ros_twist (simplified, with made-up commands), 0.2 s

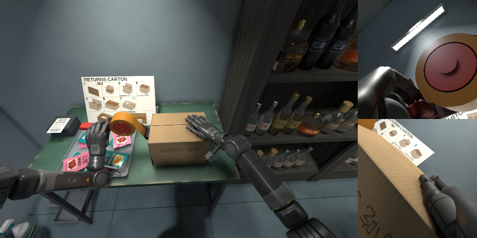R 548 -65 900, 37 28 -88, 70 53 47, 28, tips 51 105 74, 27 143 96, 5 152 103, -18 145 97, -40 123 85. L 545 346 963, 100 8 -3, -4 3 -100, 16, tips 15 -28 124, 22 -58 125, 4 -60 125, -12 -60 121, -28 -60 109. Base. Head 2 43. Camera 75 6 1466, 72 3 -69, 4 -100 0

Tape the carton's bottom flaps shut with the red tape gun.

right_twist: {linear: {x: 0.000, y: 0.000, z: 0.000}, angular: {x: 0.00, y: 0.00, z: 0.00}}
right_gripper: {position: 0.026}
right_thumb: {thumb_x: 0.000, thumb_y: 0.000, thumb_z: 0.000}
right_index: {index_x: 0.000, index_y: 0.000, index_z: 0.000}
right_middle: {middle_x: 0.000, middle_y: 0.000, middle_z: 0.000}
right_ring: {ring_x: 0.000, ring_y: 0.000, ring_z: 0.000}
right_little: {little_x: 0.000, little_y: 0.000, little_z: 0.000}
left_twist: {linear: {x: -0.001, y: -0.003, z: 0.000}, angular: {x: 0.00, y: 0.00, z: 0.00}}
left_gripper: {position: 0.001}
left_thumb: {thumb_x: 0.000, thumb_y: 0.000, thumb_z: 0.000}
left_index: {index_x: 0.000, index_y: 0.000, index_z: 0.000}
left_middle: {middle_x: 0.000, middle_y: 0.000, middle_z: 0.000}
left_ring: {ring_x: 0.000, ring_y: 0.000, ring_z: 0.000}
left_little: {little_x: 0.000, little_y: 0.000, little_z: 0.000}
cmd_vel: {linear: {x: 0.000, y: 0.000}, angular: {z: 0.00}}
head: {pan: 0.00, tilt: 0.00}
